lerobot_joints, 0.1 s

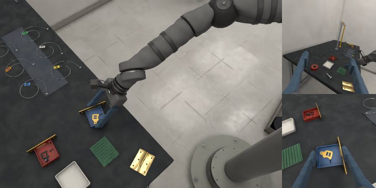R joints 80 6 -112 45 -98 31 6, 795 5 23, 55 35 -76, 53 -85 0, 78. L joints 36 99 -67 137 118 42 119, 506 362 273, 97 -24 -7, -24 -97 -1, 124. Camera 582 325 799, 6 -48 -87, -99 -12 0
{"right_j1.pos": 79.9, "right_j2.pos": 5.9, "right_j3.pos": -112.2, "right_j4.pos": 44.7, "right_j5.pos": -97.8, "right_j6.pos": 30.7, "right_j7.pos": 5.8, "right_grip.pos": 63, "left_j1.pos": 36.3, "left_j2.pos": 98.8, "left_j3.pos": -67.4, "left_j4.pos": 137.1, "left_j5.pos": 118.5, "left_j6.pos": 42.1, "left_j7.pos": 118.6, "left_grip.pos": 100}

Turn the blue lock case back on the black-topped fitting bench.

{"right_j1.pos": 76.9, "right_j2.pos": 5.1, "right_j3.pos": -105.0, "right_j4.pos": 38.1, "right_j5.pos": -87.8, "right_j6.pos": 34.2, "right_j7.pos": -18.0, "right_grip.pos": 60, "left_j1.pos": 36.3, "left_j2.pos": 98.8, "left_j3.pos": -67.4, "left_j4.pos": 137.1, "left_j5.pos": 118.5, "left_j6.pos": 42.1, "left_j7.pos": 118.6, "left_grip.pos": 100}
